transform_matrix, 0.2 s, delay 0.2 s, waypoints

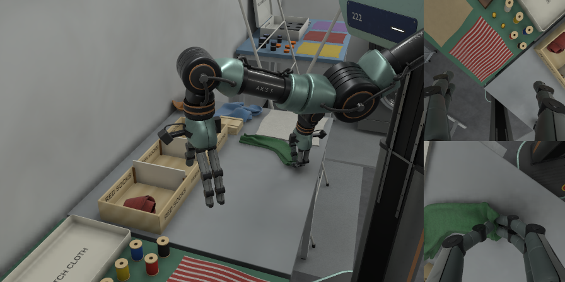R 127 -269 19, -3 -25 -97, 11 96 -26, 1, tips 0 -9 143, 12 9 145, -12 10 145. L 613 97 312, 0 0 -100, 0 -100 0, 126, tips 0 75 145, 12 -74 147, -12 -74 147. Base. Camera 850 755 800, -32 -81 -50, -93 38 -1
right matrix: -0.994 0.105 -0.027 0.127 0.109 0.961 -0.254 -0.269 0.000 -0.256 -0.967 0.019; gripper: 0.001; thumb: 0.000 -0.009 0.143; index: 0.012 0.009 0.145; middle: -0.012 0.010 0.145
left matrix: 1.000 0.000 -0.002 0.613 0.000 -1.000 0.001 0.097 -0.002 -0.001 -1.000 0.312; gripper: 0.126; thumb: 0.000 0.075 0.145; index: 0.012 -0.074 0.147; middle: -0.012 -0.074 0.147
base: 0.000 0.000 0.000

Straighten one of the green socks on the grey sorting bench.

right matrix: -0.994 0.106 -0.028 0.128 0.109 0.961 -0.255 -0.270 0.000 -0.256 -0.967 0.022; gripper: 0.000; thumb: 0.000 -0.005 0.142; index: 0.012 0.005 0.144; middle: -0.012 0.006 0.145
left matrix: 1.000 0.000 -0.001 0.613 0.000 -1.000 0.001 0.096 -0.001 -0.001 -1.000 0.313
